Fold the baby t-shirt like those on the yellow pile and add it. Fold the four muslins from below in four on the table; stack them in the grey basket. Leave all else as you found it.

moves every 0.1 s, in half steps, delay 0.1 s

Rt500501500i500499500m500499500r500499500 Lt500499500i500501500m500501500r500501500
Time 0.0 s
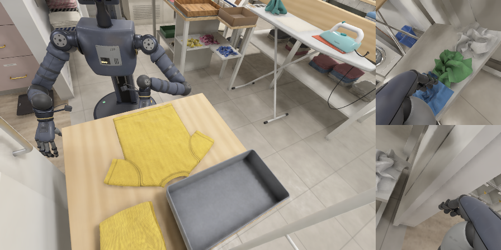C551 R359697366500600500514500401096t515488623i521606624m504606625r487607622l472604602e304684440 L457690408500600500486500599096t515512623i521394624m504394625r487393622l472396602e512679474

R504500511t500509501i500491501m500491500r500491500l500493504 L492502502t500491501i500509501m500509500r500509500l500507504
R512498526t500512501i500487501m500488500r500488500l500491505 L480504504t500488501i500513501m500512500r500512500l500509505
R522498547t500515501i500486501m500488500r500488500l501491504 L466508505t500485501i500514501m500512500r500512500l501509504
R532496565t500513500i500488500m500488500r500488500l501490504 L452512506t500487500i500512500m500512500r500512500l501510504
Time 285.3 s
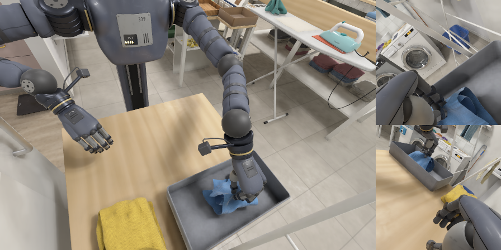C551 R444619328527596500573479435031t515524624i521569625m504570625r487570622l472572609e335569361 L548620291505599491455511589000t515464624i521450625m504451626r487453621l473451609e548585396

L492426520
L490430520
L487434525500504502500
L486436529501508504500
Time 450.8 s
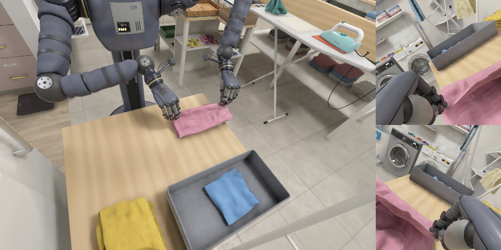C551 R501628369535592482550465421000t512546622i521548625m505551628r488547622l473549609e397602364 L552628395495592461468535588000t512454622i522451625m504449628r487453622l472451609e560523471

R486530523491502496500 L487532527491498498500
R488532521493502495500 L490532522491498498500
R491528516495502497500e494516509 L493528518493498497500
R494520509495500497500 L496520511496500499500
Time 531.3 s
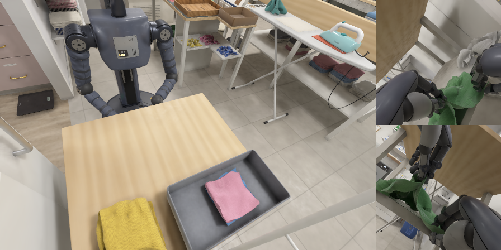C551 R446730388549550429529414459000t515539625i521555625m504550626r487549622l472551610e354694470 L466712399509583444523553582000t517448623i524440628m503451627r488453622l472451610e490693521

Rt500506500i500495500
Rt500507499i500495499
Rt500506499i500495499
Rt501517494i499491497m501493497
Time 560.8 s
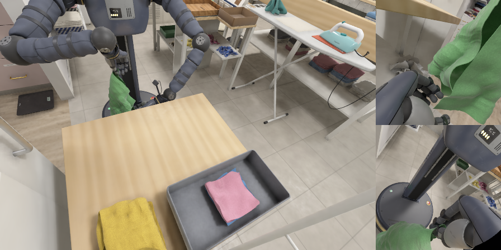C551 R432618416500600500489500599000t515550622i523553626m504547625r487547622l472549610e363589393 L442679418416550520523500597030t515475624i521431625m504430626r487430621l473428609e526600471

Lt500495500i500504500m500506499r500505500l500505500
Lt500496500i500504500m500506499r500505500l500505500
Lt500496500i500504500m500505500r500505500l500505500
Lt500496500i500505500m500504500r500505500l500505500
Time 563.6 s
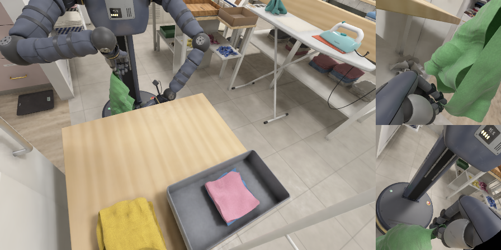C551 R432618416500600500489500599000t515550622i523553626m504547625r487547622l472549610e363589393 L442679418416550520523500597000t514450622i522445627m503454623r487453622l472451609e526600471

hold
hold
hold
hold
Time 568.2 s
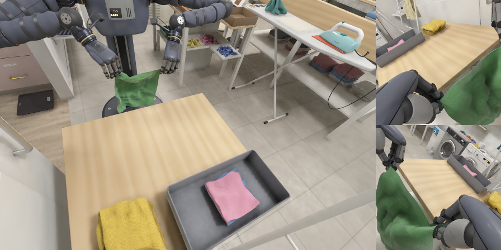C551 R434613408515599506582491444000t516550623i522556627m504545625r487547622l472549610e329586403 L482619432474596487485509598000t516449621i523445627m506454624r487453622l472451609e554571514

R505492493503526495500 L509466496500496492500
R503496495502518498500 L505476497501498494500
R502498498500510498500 L504488497501500496500
hold
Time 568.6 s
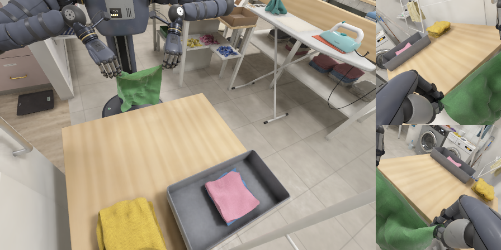C551 R435611407519598505569490429000t516550623i522556627m504545624r487547622l472549610e333588402 L484612431480597487483510598000t516449621i523445627m506454624r487453622l472451609e554567512

hold
hold
hold
hold
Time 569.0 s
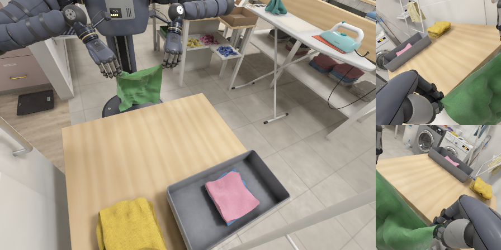C551 R435611406520598504568489428000t516550623i522556627m504545624r487547622l472549610e333589402 L484611431481597487483510598000t516449621i523445627m506454624r487453622l472451609e554567511

hold
hold
hold
hold
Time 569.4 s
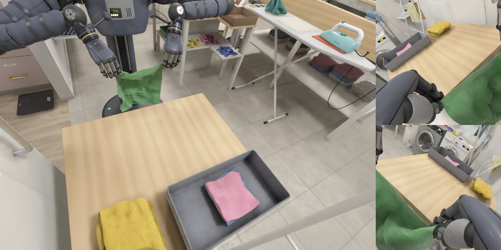C551 R435611406520598504568489428000t516550623i522556627m504545624r487547622l472549610e333589402 L484611431481597487483510598000t516449621i523445627m506454624r487453622l472451609e554567511

hold
hold
hold
hold
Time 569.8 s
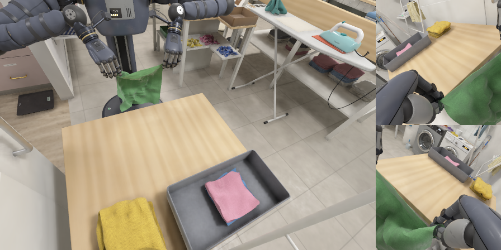C551 R435611406520598504568489428000t516550623i522556627m504545624r487547622l472549610e333589402 L484611431481597487483510598000t516449621i523445627m506454624r487453622l472451609e554567511

hold
hold
R505510505504500499500 L498500502500502500500
R510520510505500497500 L496502503500504498500
R516532517507498494500 L497502505501506496500
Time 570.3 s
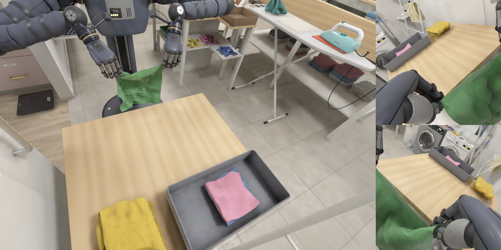C551 R436613407520598506568490428000t516550623i522556627m504545624r487547622l472549610e333589402 L484612431481597487484510598000t516449621i523445627m506454624r487453622l472451609e554567511

R519540523509496492500 L495504505503508495500
R521544524511496492500 L493504506503510495500
R521540522511498492500 L495502505501510496500
R516532517507498494500 L497502505502508498500
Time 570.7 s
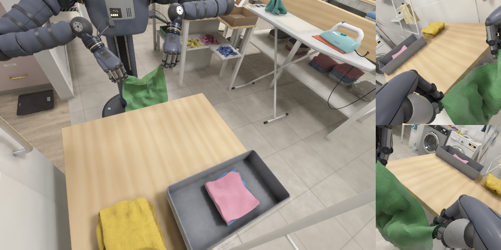C551 R440621412525596513570491429000t516550623i522556627m504545625r487547622l472549610e334595404 L483612432484598490491509599000t516449621i523445627m506454624r487453622l472451609e554567511

R511522512505498495500 L497502505502506498500
R506512507
hold
R500500500
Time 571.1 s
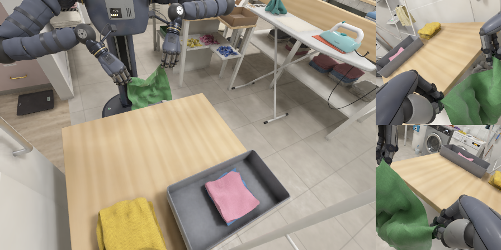C551 R443625414528595516570492429000t516550623i522556627m504545625r487547622l472549610e334599406 L483613433485598491494508600000t516449621i523445627m506454624r487453622l472451609e554566511

hold
hold
Rt504532480i496473487m501491494r500501500l500501500
Rt502516490i498485493m500501497r500507500l498507501
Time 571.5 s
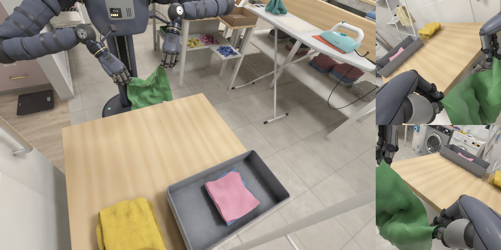C551 R443625414528595516570492429000t516550623i522556627m504545625r487547622l472549610e334599406 L483613433485598491494508600000t516449621i523445627m506454624r487453622l472451609e554566511

Rt500491500i499502498m500512501r500513501l499517501
Rt499477502i499512499m500523501r499523502l499520500
Rt499472503i498513498m499523503r500516500l501513499
Rt499478502m500516500r501508498l501506499
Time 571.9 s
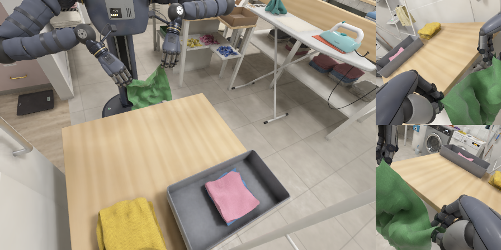C551 R443625414528595516570492429011t516536623i522563626m504562625r487565623l471567610e334599406 L483613433485598491494508600000t516449621i523445627m506454624r487453622l472451609e554566511

Rt499492501i499504500m500505500r501502498l501503499
Rt500499500m501500500
Rt500502500i500499500m500498500
Ri500499500
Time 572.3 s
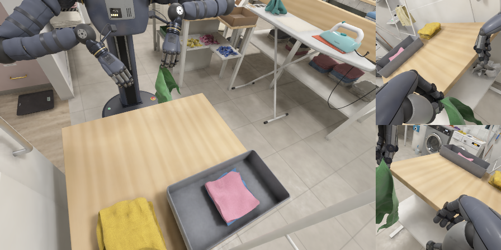C551 R443625414528595516570492429032t515523625i521570625m504570625r488570621l472571609e334599406 L483613433485598491494508600000t516449621i523445627m506454624r487453622l472451609e554566511

R496500499 L500500500500502500500
R485500499504500497500 L500500500500504498500
R473504495507500494500 L498500500502510498500
R460514492513500491500 L496502503501520496500
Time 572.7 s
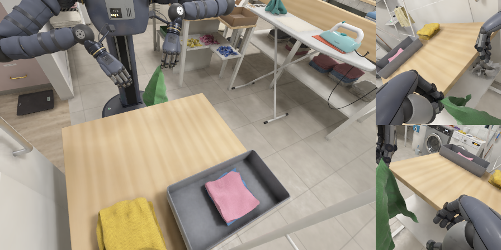C551 R441625414528594517570492429030t515524625i521569625m504569625r488570621l472571609e332598407 L483613433485598491496508600000t516449621i523445627m506454624r487453622l472451609e554566511

R451528490518498486500 L495504505501526494500
R451542488519498484500 L493506507502528491500e500486500
R454552487519500484500e437458542 L491506508502530491500
R463560489519500484500 L491506506503530493500
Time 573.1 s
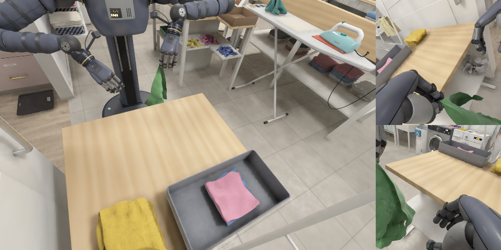C551 R431632412537588530570494429030t515524625i521569625m504569625r488570621l472571609e316591415 L482614434489599495516506599000t516449621i523445627m506453624r487453622l472451609e554565512

R472562493519498484500 L491506508503530493500
R482562500518498486500 L493506507503530493500m499510494
R488558502516498487500 L493504506501530494500
R493558507516498487500 L495504505501528496500
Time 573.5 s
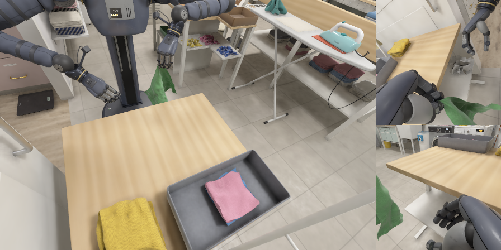C551 R426645412546578541570496429030t515524625i521569625m504569625r488570621l472571609e310587420 L480615436494600499538503593000t516449621i523445627m505454624r487453622l472451609e554563511

R495558507514496487500 L495504505499526496500
R499550506512498489500 L497504505499522496500
R500542502509498494500 L496502503500520498500
R501540504507498494500 L496502503502518498500
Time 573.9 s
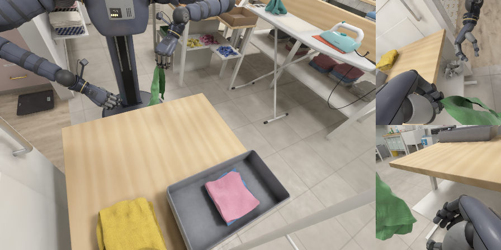C551 R425656413552570550571497430030t515524625i521569625m504569625r488570621l472571609e312589419 L479616437497600500554502584000t515449621i523445627m505454624r487453622l472451609e554563511

R502548508509498492500 L497502505502520498500
R505562513512498489500 L497502505499524496500
R507558513512498489500 L496500503499522496500
R508544509509498492500 L498500502502518498500
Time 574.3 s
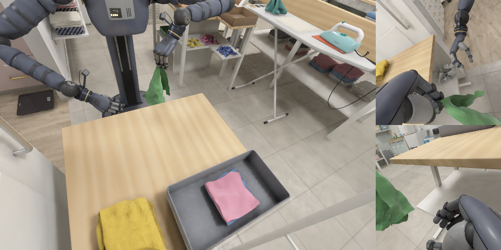C551 R426667415555562556572498431030t515524625i521569625m504569625r488570621l472571609e314601424 L479616437499600500567501574000t515448621i523445627m505454624r487453622l472451609e554563510

R507524505505498495500
R502510502 L500500500500504500500
hold
hold
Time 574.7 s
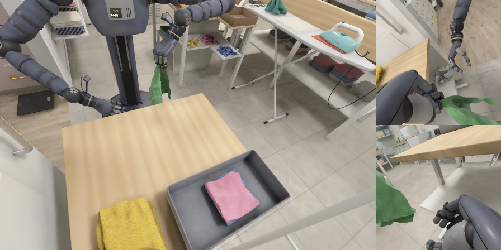C551 R427672416556558559573498432030t515524625i521569625m504569625r488570621l472571609e316609430 L479616438500600500572500570000t515448621i523445627m505454624r487453622l472451609e554563509

hold
Lm500508495
L500500502
Lt505471481
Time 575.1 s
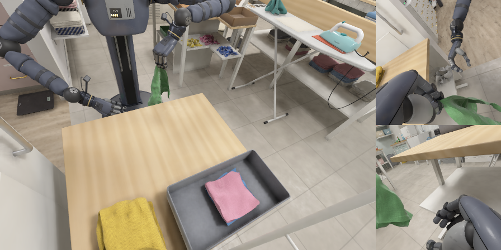C551 R427672416556559558573498432030t515524625i521569625m504569625r488570621l472571609e316609429 L478616438500600500572500570000t515448621i523445627m504455624r487453622l472451609e553563509

hold
hold
hold
hold
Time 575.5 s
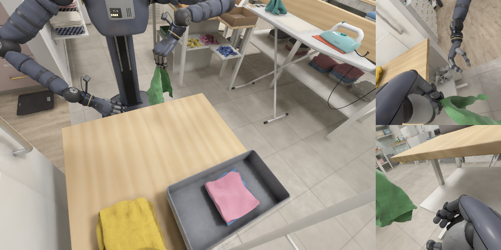C551 R427672416556559558573498432030t515524625i521569625m504569625r488570621l472571609e316609429 L479616438500600500572500570000t515448621i523445627m504455623r487453622l472451609e554563509

hold
hold
hold
hold
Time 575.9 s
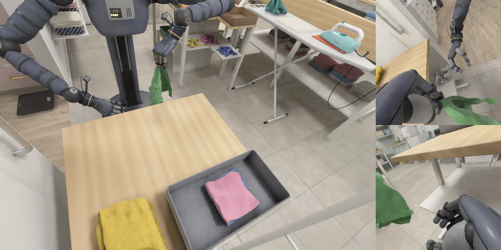C551 R427672416556559558573498432030t515524625i521569625m504569625r488570621l472571609e316609429 L479616438500600500572500570000t515448621i523445627m504455623r487453622l472451609e554563509

hold
hold
hold
hold
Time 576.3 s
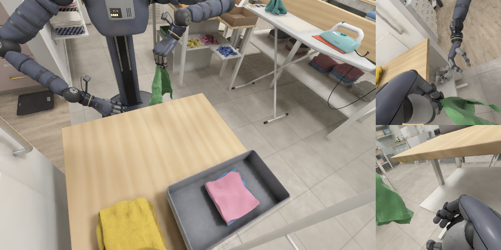C551 R427672416556559558573498432030t515524625i521569625m504569625r488570621l472571609e316609429 L479616438500600500572500570000t515448621i523445627m504455623r487453622l472451609e554563509

hold
hold
hold
hold
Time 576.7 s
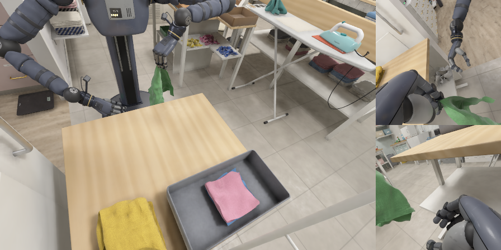C551 R427672416556559558573498432030t515524625i521569625m504569625r488570621l472571609e316609429 L479616438500600501572500570000t515448621i523445627m504455623r487453622l472451609e554563509

hold
hold
hold
hold
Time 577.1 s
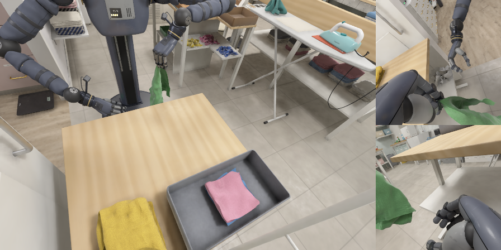C551 R427672416556559558573498432030t515524625i521569625m504569625r488570621l472571609e316609429 L479616438500600500572500570000t515448621i523445627m504455623r487453622l472451609e554563509

hold
hold
hold
hold
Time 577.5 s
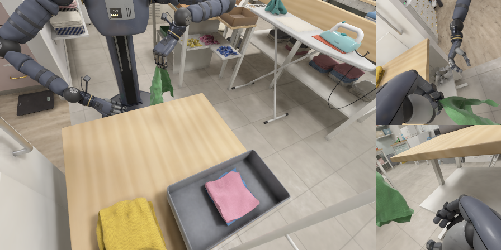C551 R427672416556559558573498432030t515524625i521569625m504569625r488570621l472571609e316609429 L479616438500600500572500570000t515448621i523445627m504455623r487453622l472451609e554563509

hold
hold
hold
hold
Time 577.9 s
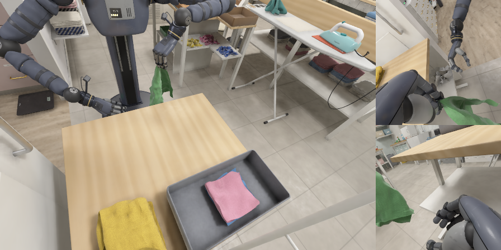C551 R427672416556559558573498432030t515524625i521569625m504569625r488570621l472571609e316609429 L479616438500600500572500570000t515448621i523445627m504455623r487453622l472451609e554563509

hold
hold
hold
hold
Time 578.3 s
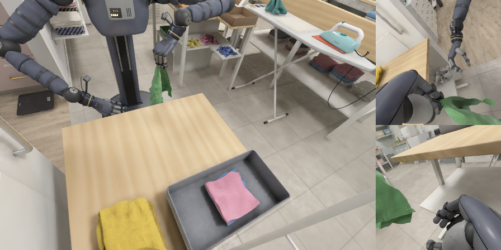C551 R427672416556559558573498432030t515524625i521569625m504569625r488570621l472571609e316609429 L479616438500600500572500570000t515448621i523445627m504455623r487453622l472451609e554563509

hold
hold
hold
hold
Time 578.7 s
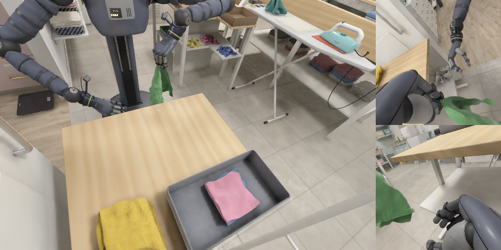C551 R427672416556559558573498432030t515524625i521569625m504569625r488570621l472571609e316609429 L479616438500600500572500570000t515448621i523445627m504455623r487453622l472451609e554563509

hold
hold
hold
hold
hold
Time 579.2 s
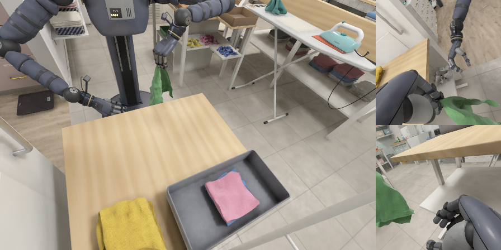C551 R427672416556559558573498432030t515524625i521569625m504569625r488570621l472571609e316609429 L479616438500600500572500570000t515448621i523445627m504455623r487453622l472451609e554563509

hold
hold
hold
hold
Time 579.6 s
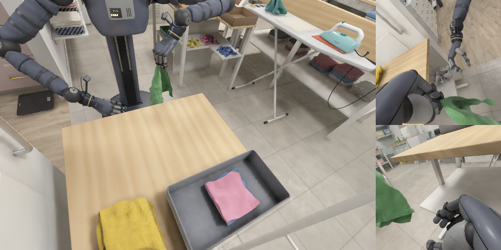C551 R427672416556559558573498432030t515524625i521569625m504569625r488570621l472571609e316609429 L479616438500600500572500570000t515448621i523445627m504455623r487453622l472451609e554563509

hold
hold
hold
hold
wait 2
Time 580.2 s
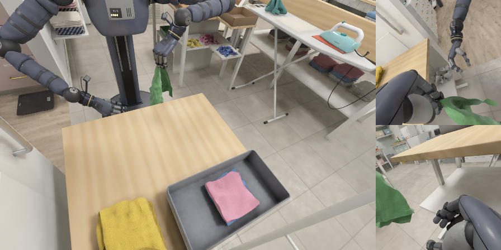C551 R427672416556559558573498432030t515524625i521569625m504569625r488570621l472571609e316609429 L479616438500600500572500570000t515448621i523445627m504455623r487453622l472451609e554563509

hold
hold
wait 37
L500500500500498500500
L500500498500494500500
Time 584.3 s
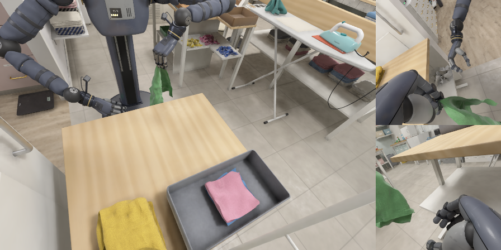C551 R427672416556559558573498432030t515524625i521569625m504569625r488570621l472571609e316609429 L479616438500600500572500570000t515448621i523445627m504455623r487453622l472451609e554563509

L497498496500488500500
L497498496500480500500
L497496495500474500500
L495496495500472500500
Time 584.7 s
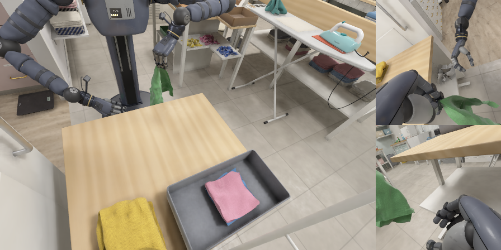C551 R427672416556559558573498432030t515524625i521569625m504569625r488570621l472571609e316609429 L478616437500600500565500576000t515448621i523445627m504455623r487453622l472451609e553563509

L495496495500472498500
L495496497500472498500e497492484
L497496495500472500500
L497496495500472500500
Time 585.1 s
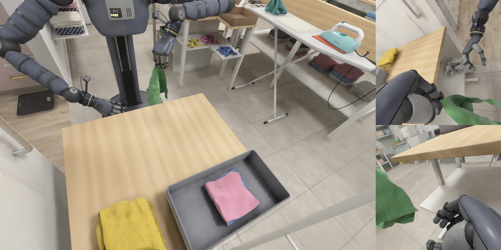C551 R427672416556559558573498432030t515524625i521569625m504569625r488570621l472571609e316609429 L477615436500600500548500588000t515447621i523445627m504455623r487453622l472451609e553562506

L497496495500472500500
L495496495500472500500
L495496495500472500500
L495496495500472500500
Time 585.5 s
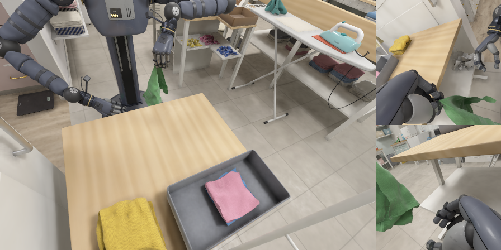C551 R427672416556559558573498432030t515524625i521569625m504569625r488570621l472571609e316609429 L477614435500600500529500596000t514447620i523445627m504456623r487453622l472451609e552562502

L495496495500472498500
L495496495500472498500
L497496495500472500500
L497496495500472500500
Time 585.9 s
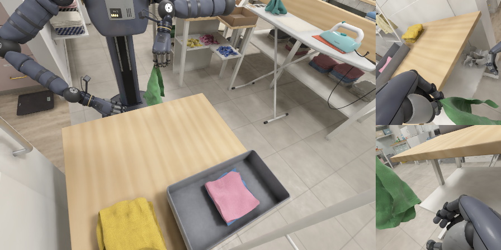C551 R427672416556559558573498432030t515524625i521569625m504569625r488570621l472571609e316609429 L476614434500600500508500600000t514446620i523445627m504456623r487453622l472451609e550562495

L497496495500472500500
L495494495500472500500e484492460
L495496495500472500500
L497496496502472498500
